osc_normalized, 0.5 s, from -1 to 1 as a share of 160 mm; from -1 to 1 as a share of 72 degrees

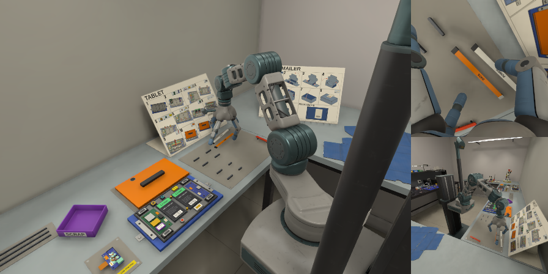R 623 -194 861, -1 0 -100, 28 -96 -1, 160, tips 0 -127 135, 52 0 158, 0 123 138, -52 0 158. Base. Camera -138 514 1473, 68 -52 -52, -63 -78 -4

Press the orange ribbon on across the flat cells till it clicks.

[0.007, -0.011, -0.054, -0.001, -0.002, -0.043, -1.00, 0.000, 0.000, 0.000, 0.000, 0.000, 0.000, 0.000, -0.012, 0.009, 0.000, 0.000, 0.000, 0.000, 0.000, 0.000]
